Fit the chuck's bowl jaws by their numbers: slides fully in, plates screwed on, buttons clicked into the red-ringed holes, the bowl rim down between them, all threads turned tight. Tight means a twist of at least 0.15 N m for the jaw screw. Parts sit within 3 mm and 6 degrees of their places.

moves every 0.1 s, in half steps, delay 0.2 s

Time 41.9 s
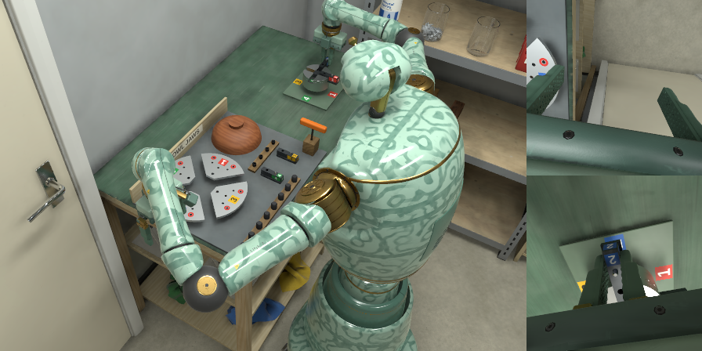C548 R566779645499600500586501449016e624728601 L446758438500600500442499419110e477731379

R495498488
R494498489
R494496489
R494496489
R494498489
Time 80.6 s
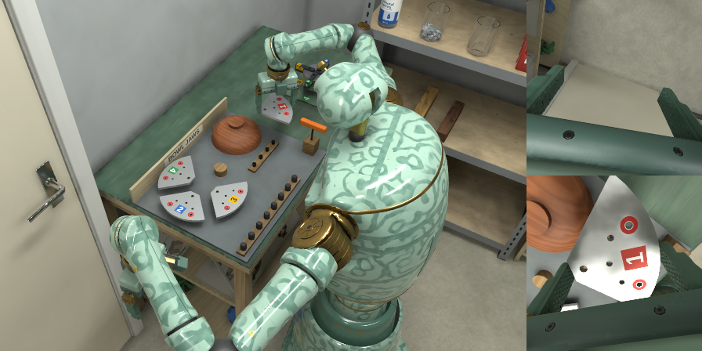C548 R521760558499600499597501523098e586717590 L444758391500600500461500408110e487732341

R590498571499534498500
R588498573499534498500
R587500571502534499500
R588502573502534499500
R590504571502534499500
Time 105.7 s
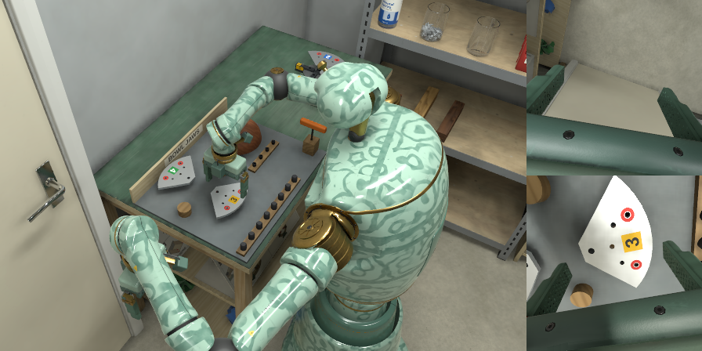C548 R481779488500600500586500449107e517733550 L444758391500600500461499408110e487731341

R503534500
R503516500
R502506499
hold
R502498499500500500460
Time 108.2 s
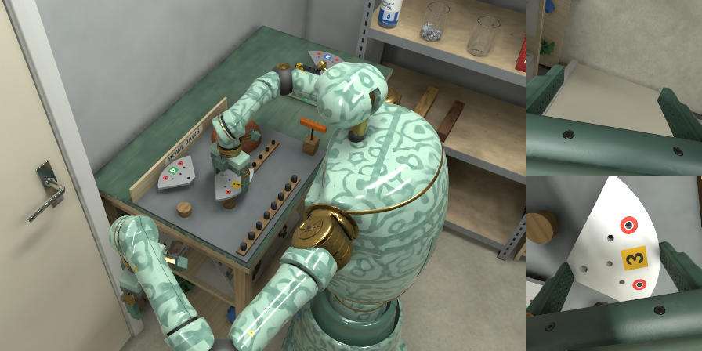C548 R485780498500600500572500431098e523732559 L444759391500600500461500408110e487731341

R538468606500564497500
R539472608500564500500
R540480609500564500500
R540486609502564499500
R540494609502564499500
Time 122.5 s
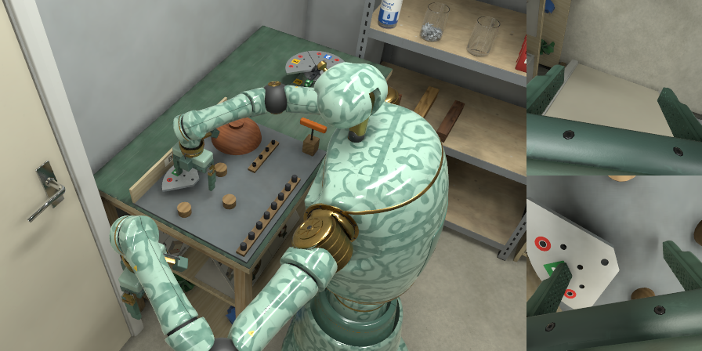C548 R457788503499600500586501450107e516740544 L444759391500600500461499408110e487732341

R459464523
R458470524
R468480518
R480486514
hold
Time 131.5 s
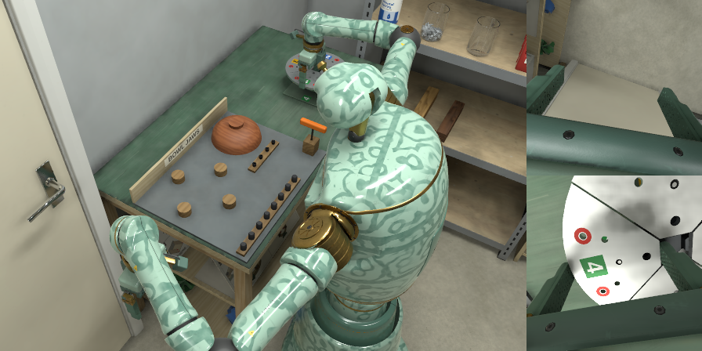C548 R548775614499600501552500586098e614716584 L444758391500600500461499408110e487732341

R502500499500500500509
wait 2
R500496500
R500490500
R500480500498500501500
R500462500
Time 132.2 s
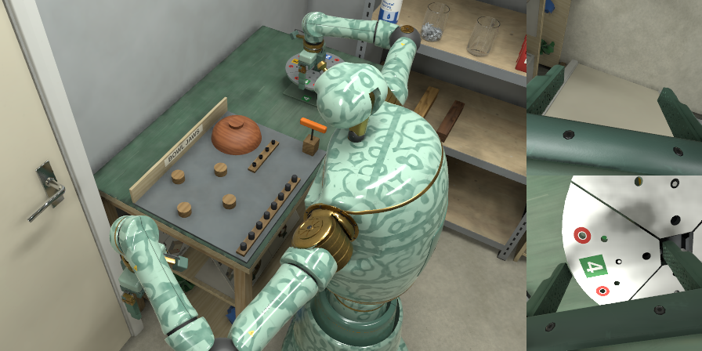C548 R548775614499600501552500586107e614716584 L444758391500600500461499408110e487732341

R500450500
R502456499
R503472500
R501486502
hold
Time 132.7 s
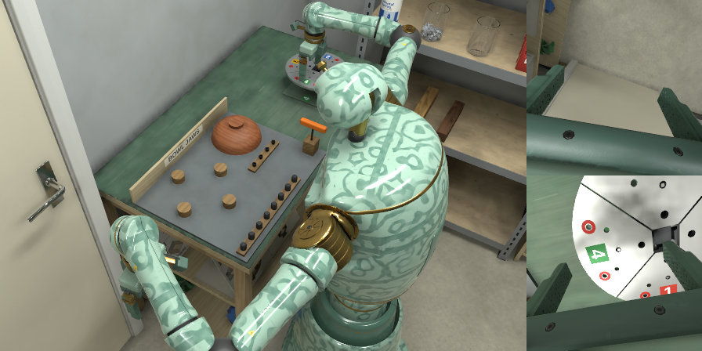C548 R548766614499600500552500586107e614715584 L444758391500600500461499408110e487732341

hold
hold
B498498500
B494492500
B488483499
R504500502500500500500 B482474499
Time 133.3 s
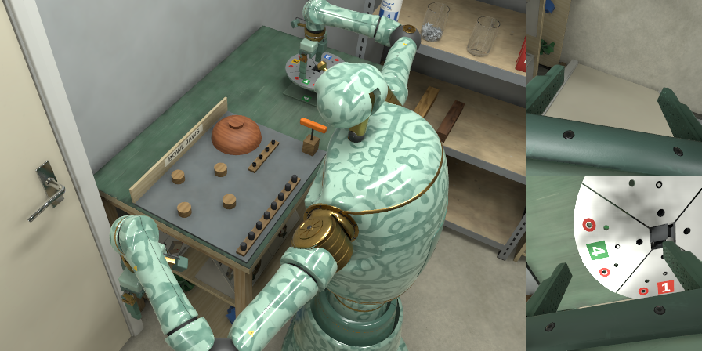C548 R548764614499600500552500586107e615715584 L444759392500600500461500408110e488732341

B477468499
B474464499
B472462498
B472462498
B474464498
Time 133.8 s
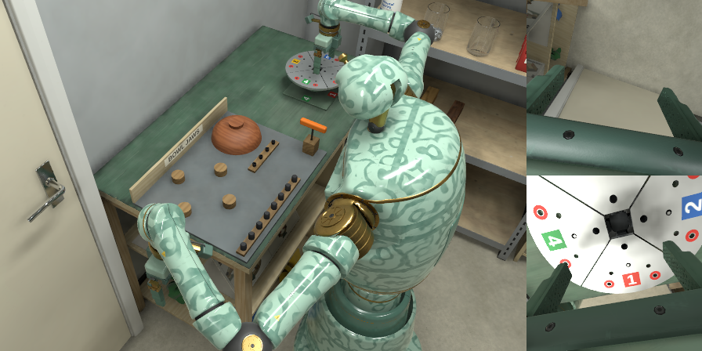C548 R563764623499600500552500585107e629715592 L458758400500600500461499408110e501732350

B477468499
B481474499
B487481499
B493490500
hold
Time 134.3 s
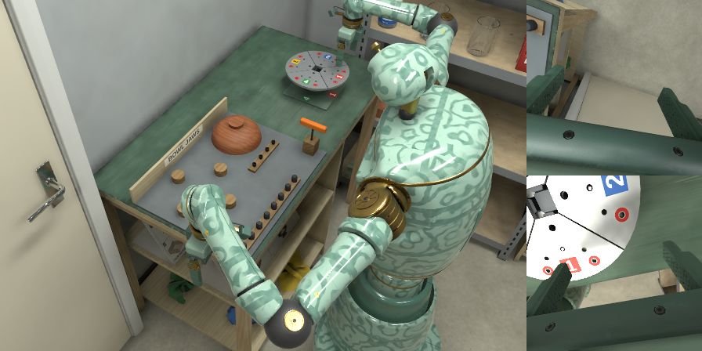C548 R582765634499600500552500585107e648715603 L477758412500600499460499408110e519732361

hold
hold
hold
hold
hold
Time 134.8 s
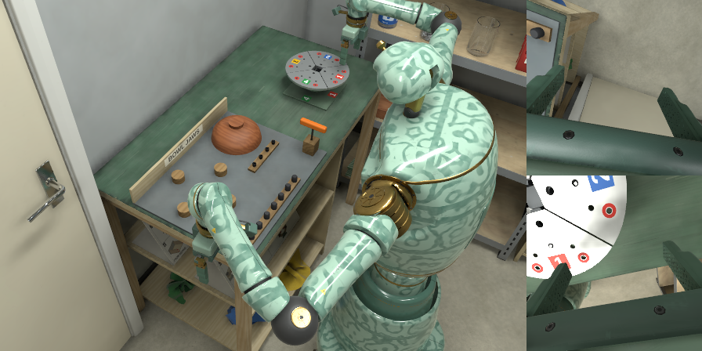C548 R585764635499600501552500585107e651715605 L479759414500600500460500408110e522732363

R497498497500500500483
R491500489
R482502476500502500473
R465504454500506500500
R445506434500508500484
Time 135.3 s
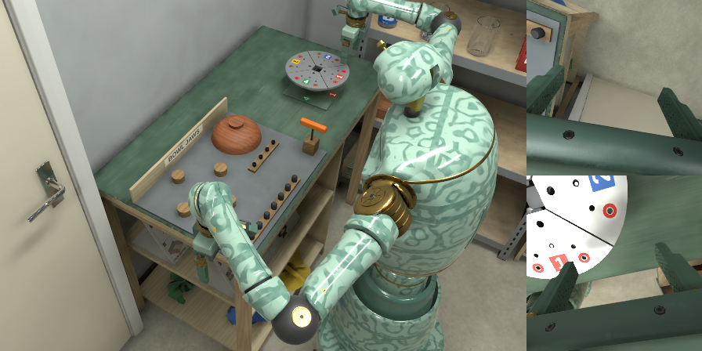C548 R584764634499600500553500585077e650716605 L479758414500600499460499408110e522732363

R434508420500510500500
R428510412500510500483
R425508409500510500500
R424506410500510500484
R425504409500512500500
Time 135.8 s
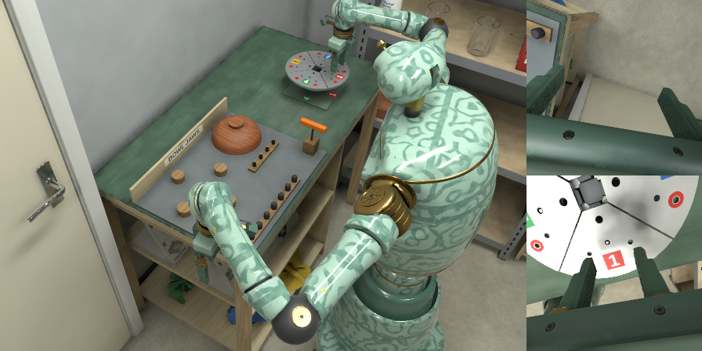C548 R570766618499600501558500581042e641724608 L479758414500600499460499408110e522732363

R425504409498512501500
R425502409498512501500
R426504410499512498500
R428508409499510498500
R428516409500510500500
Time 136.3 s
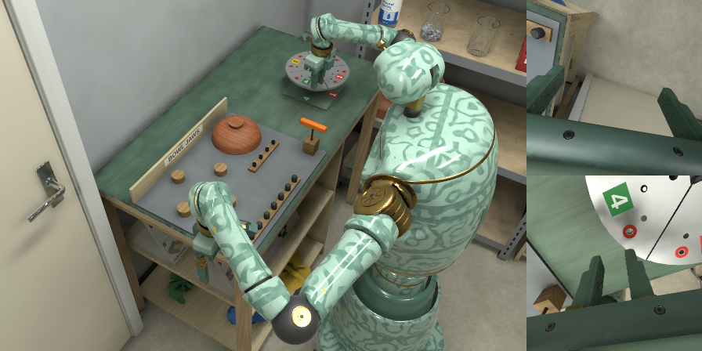C548 R551768594499600501566500575026e618735610 L479758414500600499460499408110e522732363

R428524412500512503500
R429530413498512501500
R430536415498510501500
R432538414498510501500e415532451
R437538420498510501500e423534447
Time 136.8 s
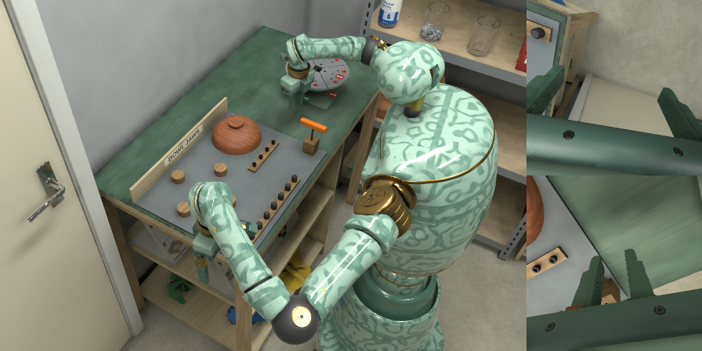C548 R532773571500600501573499568026e592739604 L479758414500600499460499408110e522732363

R443536428498510501500e434530448
R457526447500508503500e453522458
R473516468
R489508486498502501500
hold
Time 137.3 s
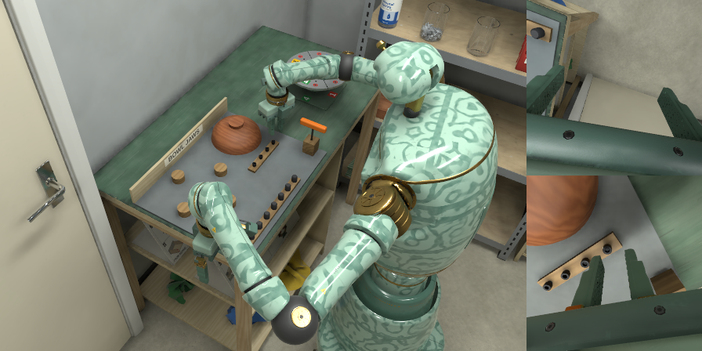C548 R517782552500600500578499562026e574745591 L479759414500600499460499408110e522732363

hold
hold
hold
hold
R501498502
hold
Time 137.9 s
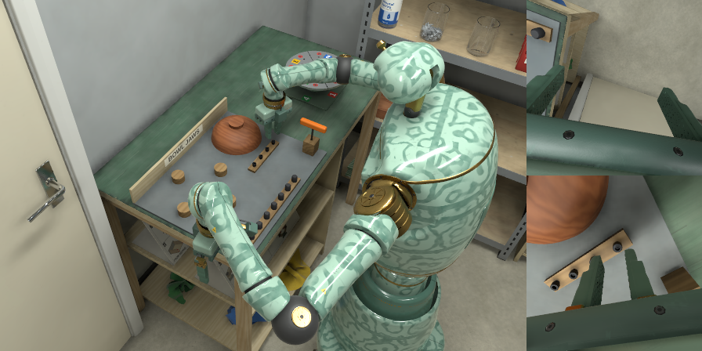C548 R515783550500600500579500561026e572746590 L479759414500600500460499408110e522732363

hold
R503500500
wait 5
R501508502
R503518503
R504530502
R504536502
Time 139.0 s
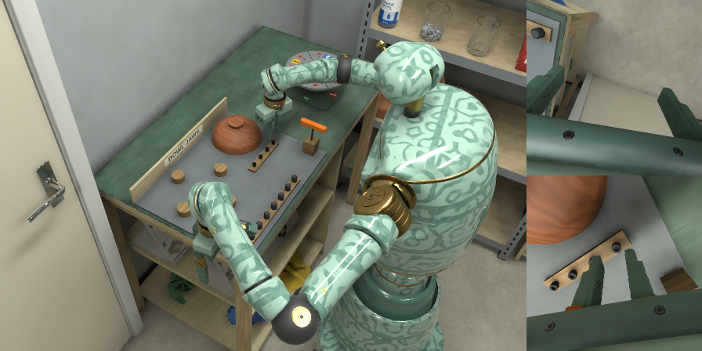C548 R515784550500600500579500561026e573748590 L479758414500600500460499408110e522732363

R503532500
R503524500
R500512500
hold
hold
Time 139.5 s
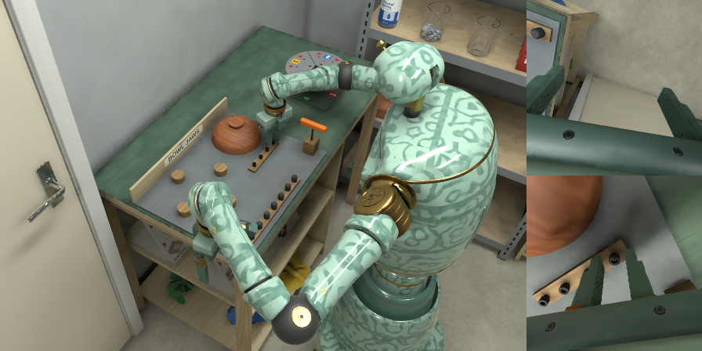C548 R516791551500600500579500561026e575753589 L479759414500600500460499408110e522732363

R502500499500500500474
hold
hold
hold
R501498502
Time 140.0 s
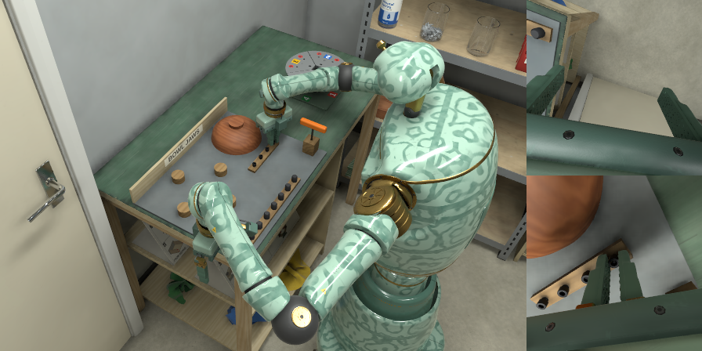C548 R516792550500600500579500561012e575753588 L479759414500600500460499408110e522732363

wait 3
R502486499
R503470503501498502500
R515450521500488500500
R530438543500476500500
R542432564500466500500e543462543
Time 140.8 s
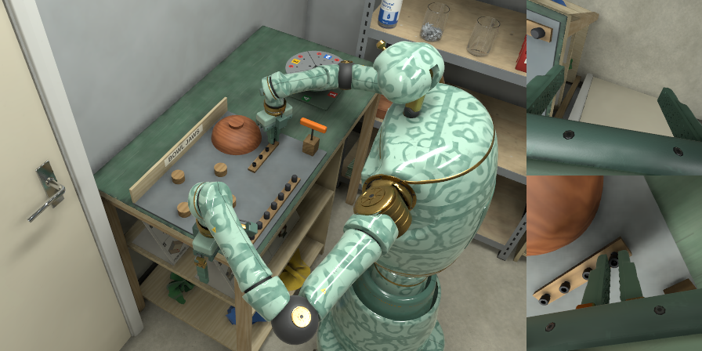C548 R516789551500600500579500562012e575751589 L479759414500600500460499408110e522732363

R552434576502458499500e556458550
R556438584500454497500e565452550
R558442587500452497500e573448548
R559450591499452498500e581454542
R563460593500452500500e586460535
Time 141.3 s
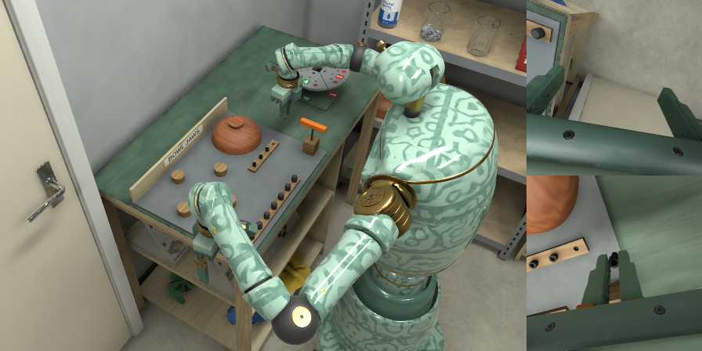C548 R528771569500600500553500585012e590738603 L479759414500600500460500408110e522732363

R565476594500452500500e587478527
R563486596502452499500
R564496597502454499500
R566496599502454499500
R567496598500454500500
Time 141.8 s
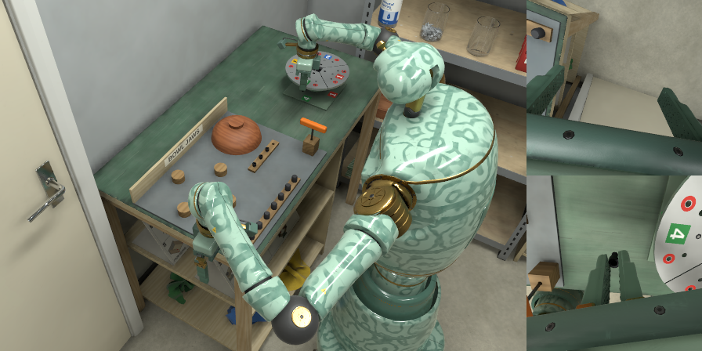C548 R542764591499600500516500599012e608733609 L479759414500600500460500408110e522732363

R566496596500454500500
R562496591502456499500
R554496582502460499500
R540498561502472499500
R525498537500482500500
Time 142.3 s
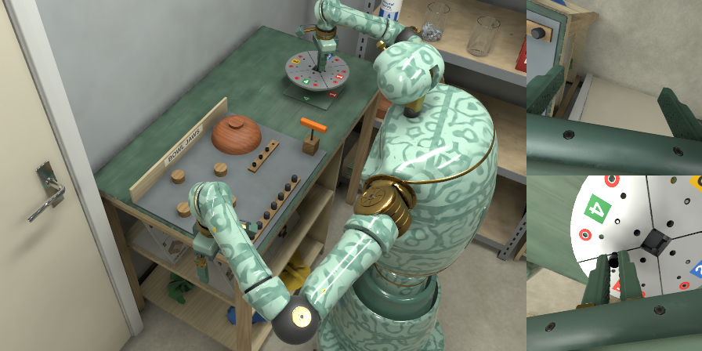C548 R558763616499600500476500597012e627732610 L479758414500600500460500408110e522732363

R511498517500490500500
hold
hold
hold
hold
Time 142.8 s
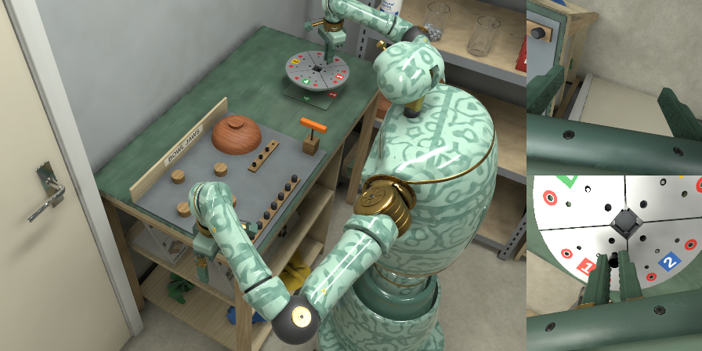C548 R564763626499600500461500592012e631731610 L479758414500600500460499408110e522732363

hold
R500500497
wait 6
R496510495
R492520494
R491528495
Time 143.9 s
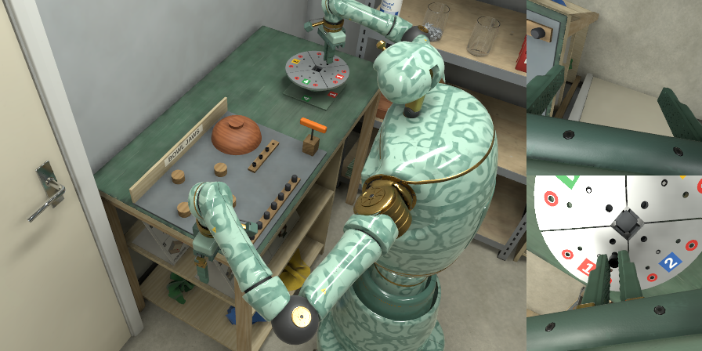C548 R564763625499600500461500592012e631731610 L479758414500600500460499408110e522732363

R495526497
R497516497
hold
hold
hold
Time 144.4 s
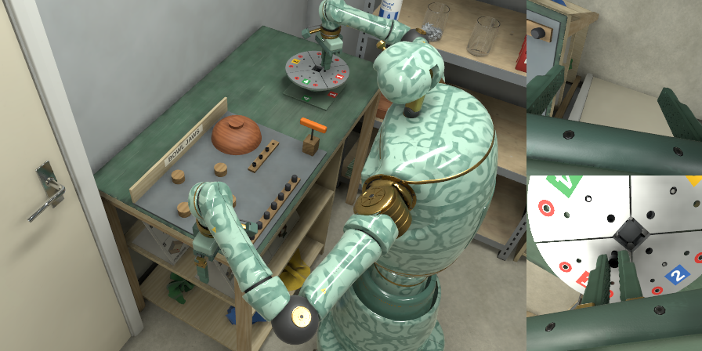C548 R563769624500600500461500592012e631734610 L479758414500600500460499408110e522732363

R502502499
R502506499
R501510502
R501512502
R500512500
R502508499
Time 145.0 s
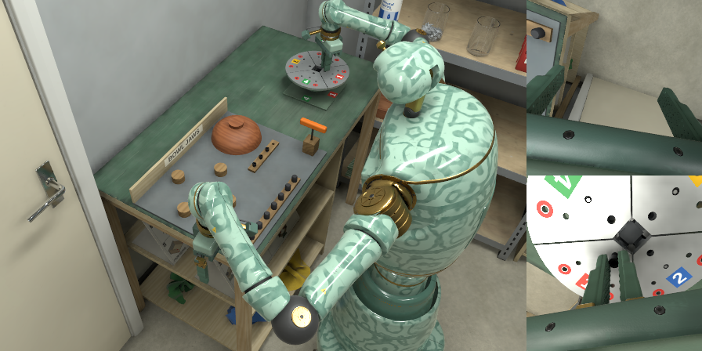C548 R563770624500600500461500592012e631734609 L479758414500600500460499408110e522732363

R502504499
R500498500
hold
hold
hold
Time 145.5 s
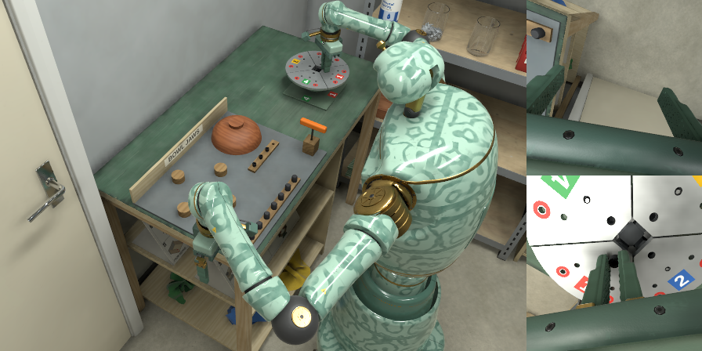C548 R563772624500600500461500592012e631734609 L479758414500600500460499408110e522732363

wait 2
R500498500500512500500
R500498500500524500500
R500498500501540502500
R500498500501556502500
R500498500500578500500
R500498500500596500500
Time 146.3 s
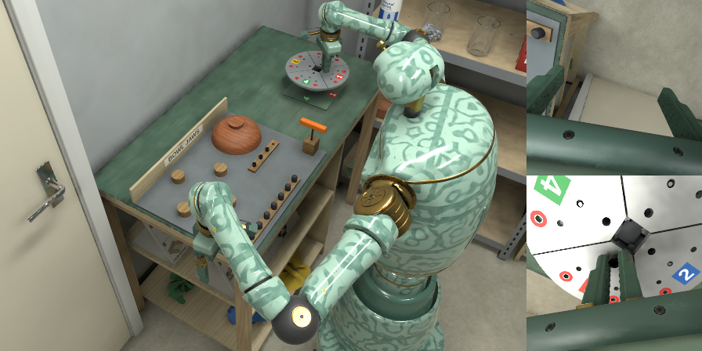C548 R563772624499600500477500597012e632734609 L479758414500600500460499408110e522732363

R500498500500606500500
R500498500500608500500
R500498500500608500500
R500498500500608500500
R500498500500610500500
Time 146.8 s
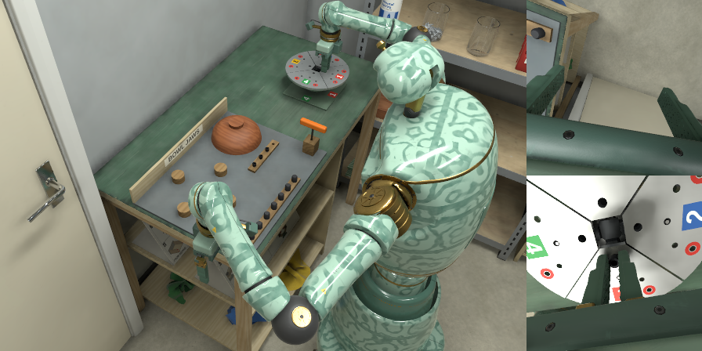C548 R562772624499600500557501582012e632731610 L479758414500600500460499408110e522732363

R500498500500610500500
R500498500500608500500
R500498500500608500500
R500498500500608500500
R500498500500608500500
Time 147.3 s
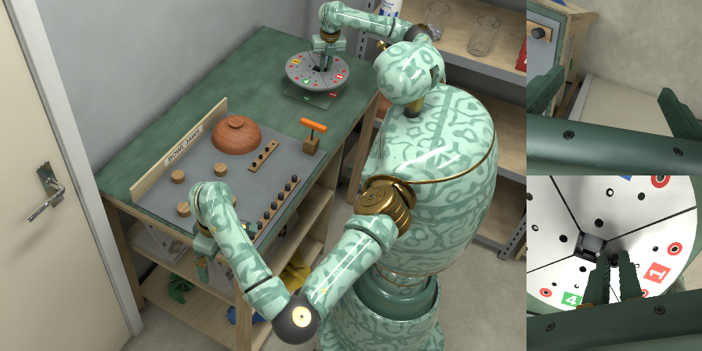C548 R563772624499600500600501499012e633729610 L479758414500600500460499408110e522732363

R500498500500610500500
R500498500500610500500
R500498500500608500500
R500498500498608501500
R500498500498608501500
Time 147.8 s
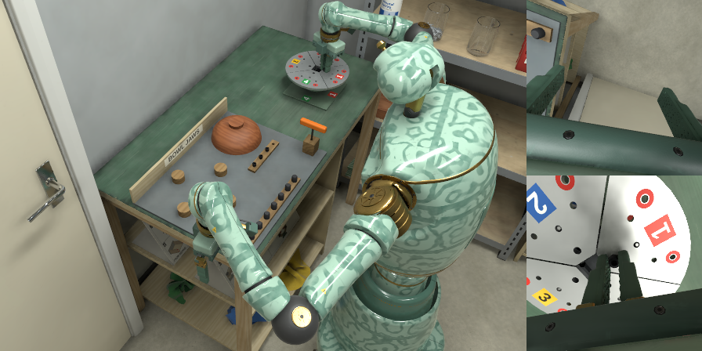C548 R563772624499600501555501417012e633728610 L479758414500600500460499408110e522732363

R500498500500610500500
R500498500500610500500
R500498500500608500500
R500498500498608501500
R500498500498608501500
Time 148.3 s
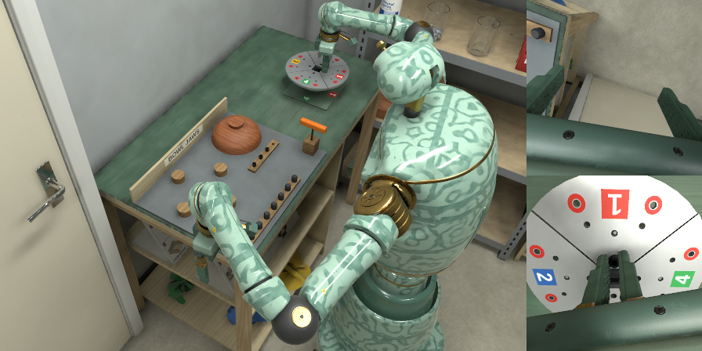C548 R563772624500600500462500407012e633727610 L479758414500600500460499408110e522732363

R500498500500608500500
R500498500500610500500
R500498500501610502500
R500498500501606502500
R500498500500588500500
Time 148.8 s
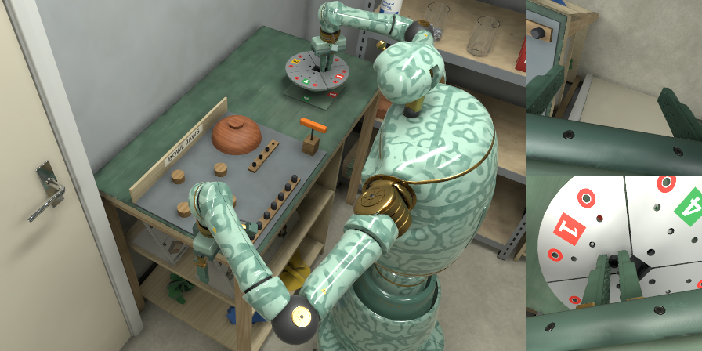C548 R563772624500600500402500479012e633726610 L479758414500600500460499408110e522732363

R498498501500564500510
R500498500500514500500
R500498500500464500500
R502500499500422500500
R500500500500400500500
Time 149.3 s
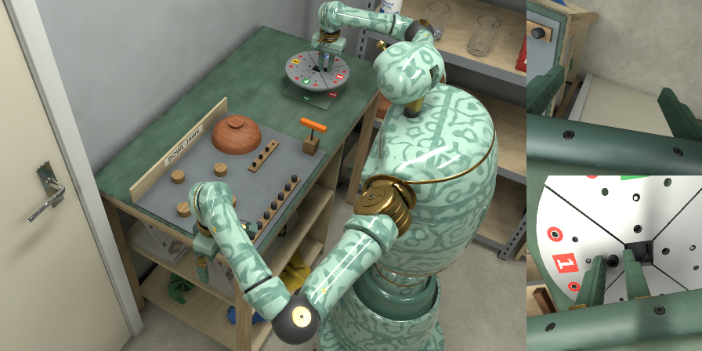C548 R562772624500600500409500541022e633726610 L479758414500600500460499408110e522732363

R500498500501392502500
R502498499500390500500
R502500499500390500500
R500500500500388500500
R500500500500388500500
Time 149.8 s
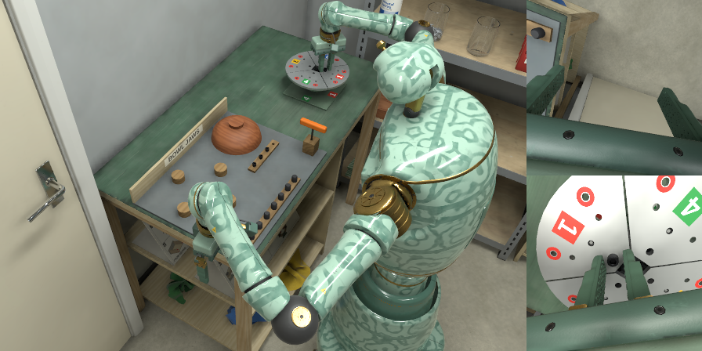C548 R562772624499600500409499459022e633727610 L479758414500600500460499408110e522732363

R502500499500390500500
R502498499500390500500
R503498500502390499500
R500498500500390500500
R500500500500388500500e500498500
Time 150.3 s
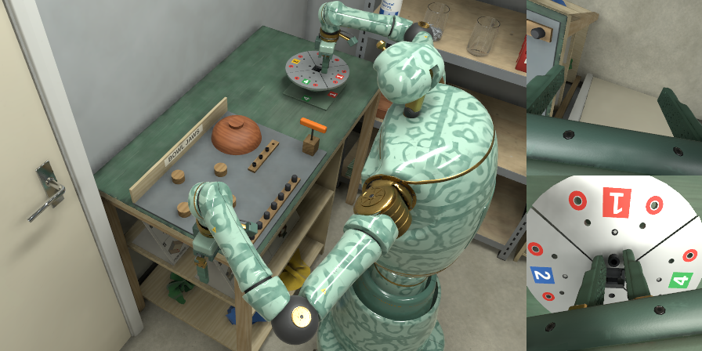C548 R563772624499600500484500401022e633728610 L479758414500600500460499408110e522732363

R500500500500388500500
R502498499501390502500
R502500499500390500500
R500500500500390500500
R500500500500388500500
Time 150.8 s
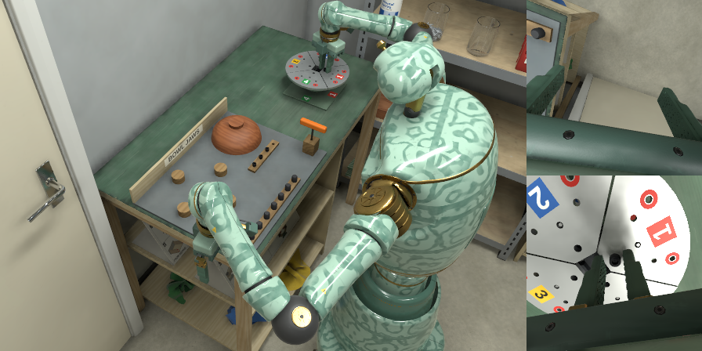C548 R562772624499600500580501441022e633729610 L479758414500600500460499408110e522732363

R500500500501388502500
R502498499501390502500
R502498499500390500500
R500498500500390500500
R500500500500390500500
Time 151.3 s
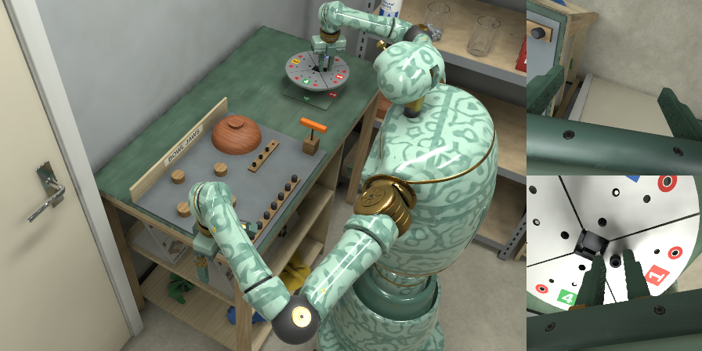C548 R562772624499600500597501526022e632730610 L479758414500600500460499408110e522732363

R502500499500390500500
R502500499500388500500
R500500500501388502500
R501498502501392502500
R502498499500410500500
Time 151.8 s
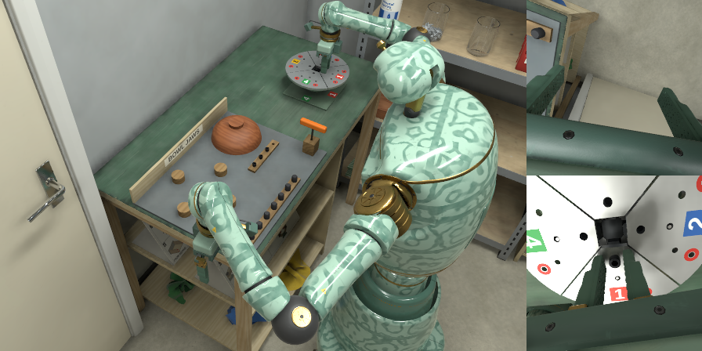C548 R562772624500600500531500595022e632732610 L479758414500600500460499408110e522732363

R502498499500432500500
R500500500500462500500
hold
hold
hold
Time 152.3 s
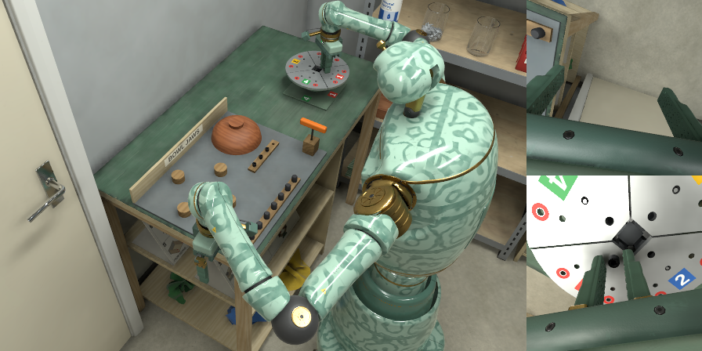C548 R562772624499600500462500593022e631735609 L479758414500600500460499408110e522732363

R502500499500524500479
R502500499500552500500
R500498500500580500500
R500498500500598500500
R500498500500608500500
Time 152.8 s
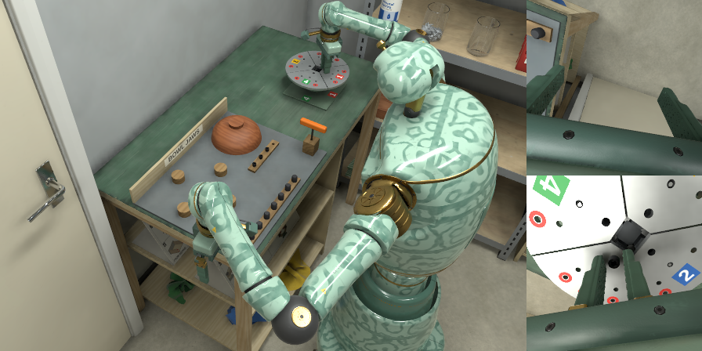C548 R562772624499600500478500598022e632734609 L479758414500600500460499408110e522732363

R502498499500610500500
R502498499500610500500
R502498499500610500500
R502498499500612500500
R502498499500612500500
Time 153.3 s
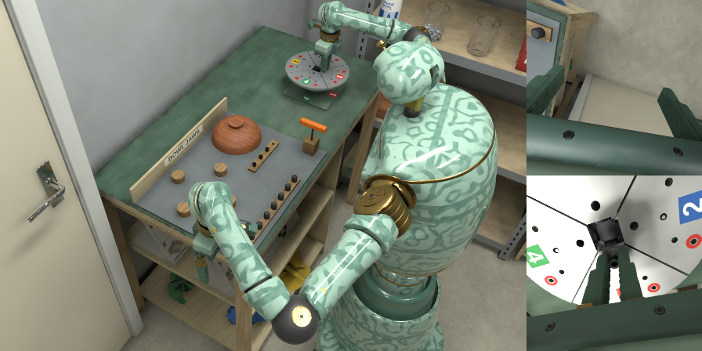C548 R562772624499600500565500576012e632731610 L479758414500600499460499408110e522732363

R502498499500610500500
R502498499500610500500
R500498497500610500500
R499498498500610500500
R499498498498612501500
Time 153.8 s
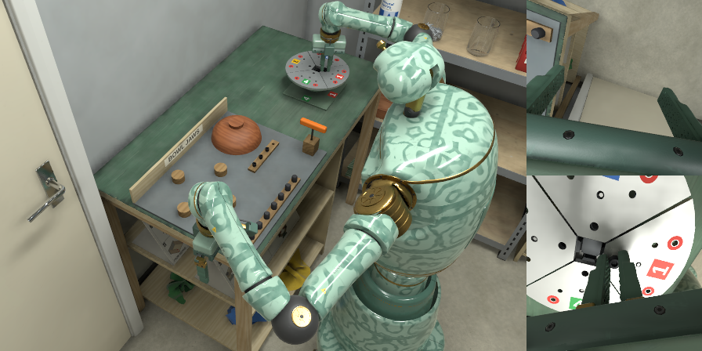C548 R563772625499600500599501486012e633729610 L479758414500600499460499408110e522732363

R499498498498612501500
R499498498498610501500
R499498498498610501500
R499498498498610501500
R497498500498612501500
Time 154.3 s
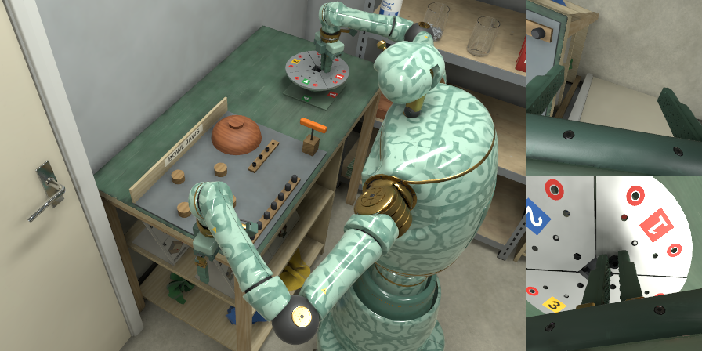C548 R563772624499600501543501410012e633728610 L479758414500600500460499408110e522732363

R497498500498612501500
R498498501500610500500
R498498501500610500500
R498498501500612500500
R498498501501612502500
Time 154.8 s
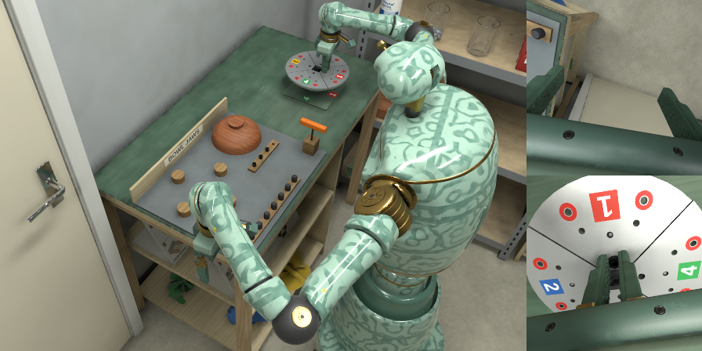C548 R563772624500600500448500415012e633727610 L479758414500600500460499408110e522732363

R498498501501610502500
R500498503501610502500
R500498503501608502500
R500498503501592502500
R500498503500566500510
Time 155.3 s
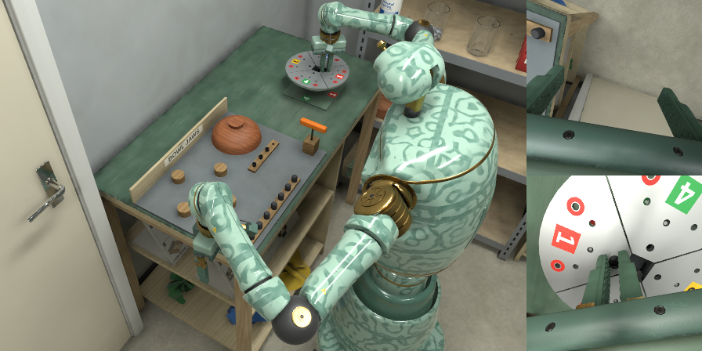C548 R563772624500600500400500497012e633726610 L479758414500600500460499408110e522732363

R500498503500514500500
R501498502501464502500
R502498499503424500500
R500498500502402499500
R500500500500390500500
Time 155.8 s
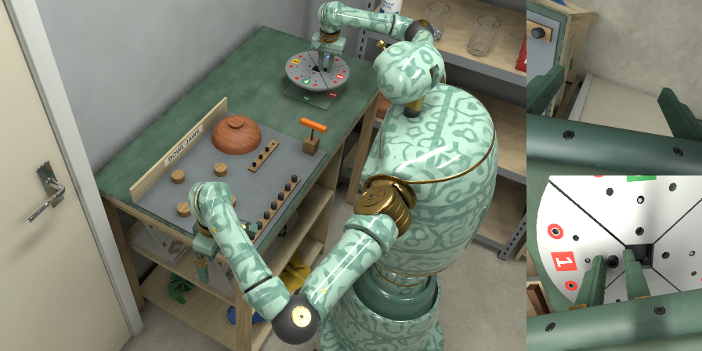C548 R562772624499600500405499532022e633726610 L479758414500600500460499408110e522732363

R500500500500388500500
R502498499500390500500
R502498499500390500500
R500500500500390500500
R501500502502388499500
